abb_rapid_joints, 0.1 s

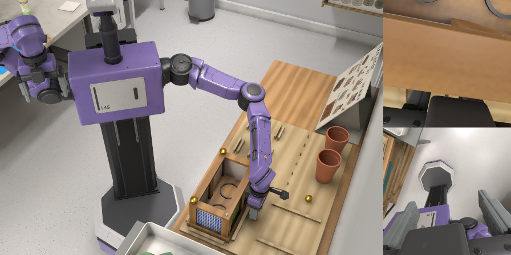R joints 169 28 51 75 41 -160 108, 374 -200 600, 0 0 -100, 0 -100 0, 94. L joints 71 60 100 76 -68 -98 -84, 557 423 64, 0 0 -100, -78 63 0, 42. Torso joints 760. Base. Camera 1416 23 1454, -68 13 -72, 20 98 -1
T_ROB_R: MoveAbsJ [169.4,28.1,50.8,75.3,41.3,-159.9,107.8], vmax, fine, tool0;
T_ROB_R: g_MoveTo 94.0;
T_ROB_L: MoveAbsJ [70.9,60.5,100.4,76.3,-67.7,-98.1,-83.6], vmax, fine, tool0;
T_ROB_L: g_MoveTo 42.0;
Set_torso [759.8];
Set_base [0.0,0.0,0.0];

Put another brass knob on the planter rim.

T_ROB_L: MoveAbsJ [70.0,60.2,100.2,76.0,-68.5,-96.6,-84.3], vmax, fine, tool0;
